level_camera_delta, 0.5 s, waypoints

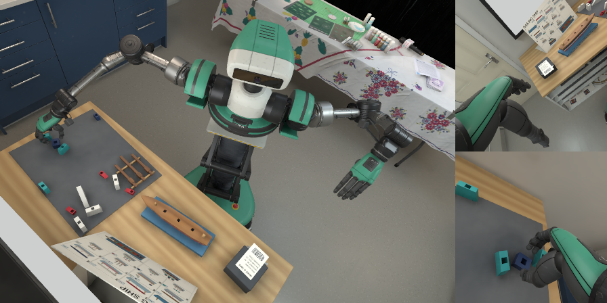R -577 1092 743, -1 100 -2, -88 -1 -48, 40, tips 15 20 124, 24 75 126, 6 74 125, -10 40 66, -21 39 60. L 557 782 472, 0 100 0, 70 -1 72, 96, tips 15 12 123, 21 -106 124, 4 -106 125, -13 -107 122, -28 -104 102. Base. Camera 1146, 14 81 57, 98 -17 0

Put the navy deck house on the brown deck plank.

R500531499502502500501t500500500i500500500m500500500r500500499l500500500 L500500500 B500500500
